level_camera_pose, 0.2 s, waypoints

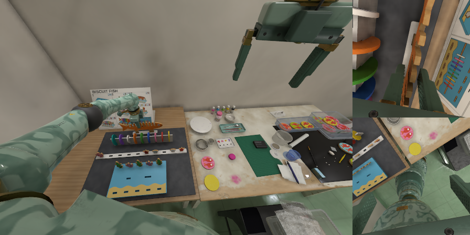R 199 126 249, 0 100 0, 96 0 -26, 110. L -255 614 528, 0 100 0, -8 0 100, 21. Base. Camera 719, 0 71 70, 100 0 0
R550531312500600500596500474110 L436653382500600500492500600021 B500500500

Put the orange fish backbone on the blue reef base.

L436654382500600501492499600021
